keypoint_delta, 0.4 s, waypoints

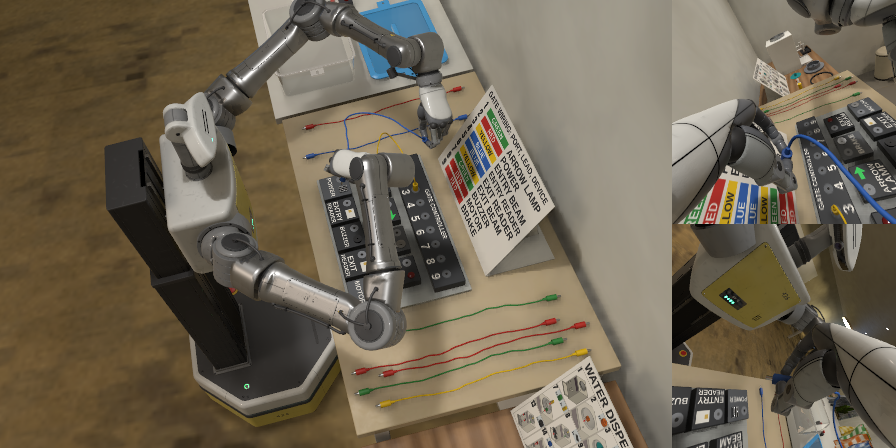R -144 1307 1011, -11 88 47, -91 -28 31, 0, tips 18 39 122, 19 63 123, 7 49 68, -11 46 60. L 71 1308 1100, -15 98 -13, -39 6 92, 2, tips 18 -38 122, 20 -62 123, 7 -49 67, -11 -46 60. Base. Camera 2399, -10 83 55, 99 13 0

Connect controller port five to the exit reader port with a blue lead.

R514549398505476539511481530t502521490i504479488m500500501r500499500 L510555437451483477449485486t503477489i503521487m500500500r500501500 B500500500
